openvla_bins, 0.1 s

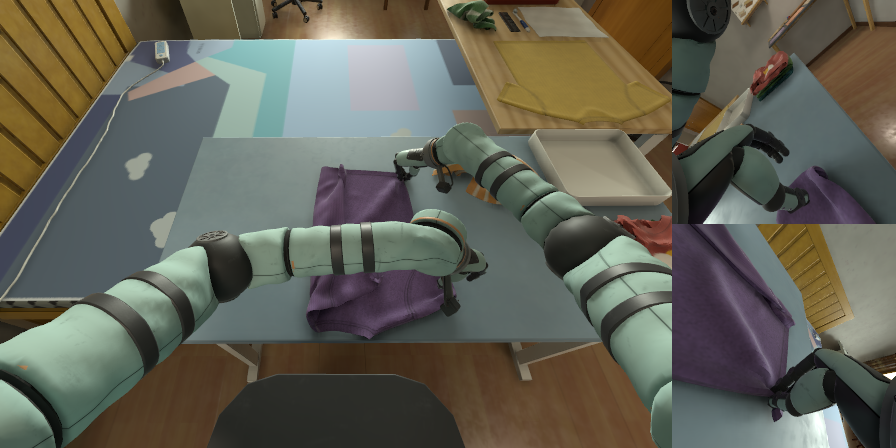R 172 -122 771, 5 37 93, -88 -42 21, 0, tips 13 32 105, 18 42 105, 3 37 104. L 226 106 565, 0 55 83, -94 28 -19, 46, tips 12 -10 104, 17 -69 105, 3 -69 105. Base. Head 0 50. Camera 1371, 0 -55 -83

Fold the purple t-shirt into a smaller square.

128 128 128 128 128 128 0 128 128 128 128 128 128 128 128 128 129 132 133 128 130 132 145 128 128 128 128 128 128 128 128 128 128 128 128 128 128
